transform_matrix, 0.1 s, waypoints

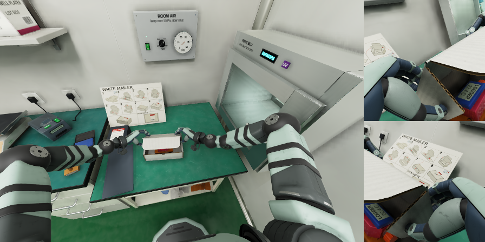R 560 -66 910, 17 64 -75, 87 25 41, 40, tips 12 16 104, 18 68 106, 4 68 106, -10 67 102. L 580 121 908, 3 -66 -75, -80 43 -41, 46, tips 14 -10 104, 17 -68 105, 3 -69 105, -10 -68 102. Base. Camera 135 -13 1492, 69 -12 -72, -17 -99 0
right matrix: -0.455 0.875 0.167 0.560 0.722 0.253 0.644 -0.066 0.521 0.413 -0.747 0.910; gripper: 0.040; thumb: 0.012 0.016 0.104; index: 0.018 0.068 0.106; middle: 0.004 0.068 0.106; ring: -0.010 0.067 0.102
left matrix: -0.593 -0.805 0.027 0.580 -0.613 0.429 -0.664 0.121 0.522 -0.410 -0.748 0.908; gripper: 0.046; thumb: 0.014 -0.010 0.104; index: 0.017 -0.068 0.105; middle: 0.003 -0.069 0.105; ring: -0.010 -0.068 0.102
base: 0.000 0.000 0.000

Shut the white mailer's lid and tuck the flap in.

right matrix: -0.451 0.878 0.161 0.560 0.724 0.254 0.641 -0.067 0.522 0.406 -0.750 0.909; gripper: 0.025; thumb: 0.012 0.018 0.104; index: 0.018 0.064 0.105; middle: 0.004 0.064 0.104; ring: -0.010 0.065 0.102
left matrix: -0.591 -0.806 0.025 0.579 -0.613 0.429 -0.663 0.121 0.524 -0.408 -0.748 0.909; gripper: 0.031; thumb: 0.013 -0.013 0.105; index: 0.017 -0.065 0.105; middle: 0.003 -0.067 0.106
